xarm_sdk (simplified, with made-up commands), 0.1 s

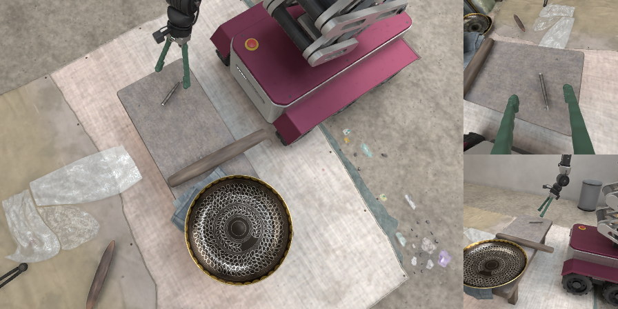R 542 -112 87, 44 22 -87, 39 -92 -3, 96. Camera 660 408 1023, -14 -21 -97, -83 56 0
arm.set_servo_cartesian([541.8, -112.2, 86.8, -177.9, -29.4, 21.9])
arm.set_gripper_position(850)

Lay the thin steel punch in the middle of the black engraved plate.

arm.set_servo_cartesian([544.1, -114.3, 83.1, -179.8, -28.1, 21.8])
